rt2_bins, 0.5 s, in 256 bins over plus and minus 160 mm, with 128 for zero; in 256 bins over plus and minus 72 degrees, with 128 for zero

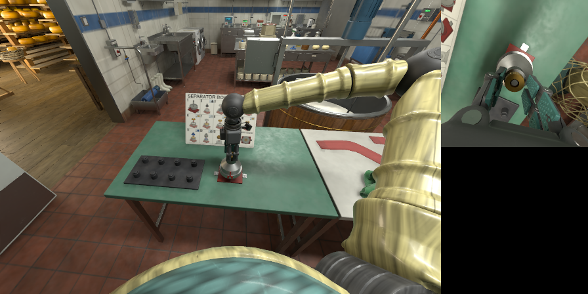R 597 -207 157, 0 0 -100, -99 17 0, 43. Head -16 42. Camera 130 -24 653, 71 -20 -68, -28 -96 0

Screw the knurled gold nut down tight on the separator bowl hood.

0 127 127 128 128 128 209 158 128 128
